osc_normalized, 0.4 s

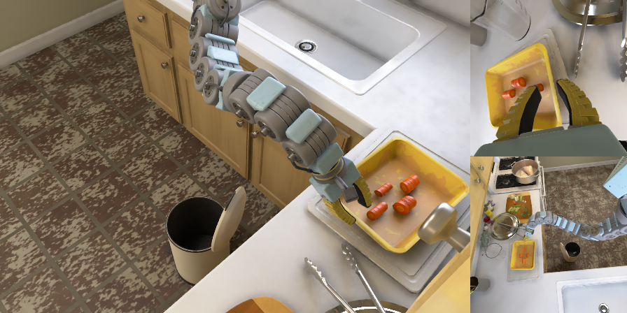R 783 -136 1013, 51 27 -82, -5 -94 -34, 33. Camera 946 -640 1778, -46 43 -78, 69 73 -1

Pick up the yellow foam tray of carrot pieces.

[0.084, 0.060, -0.195, 0.000, 0.000, 0.000, 0.30]
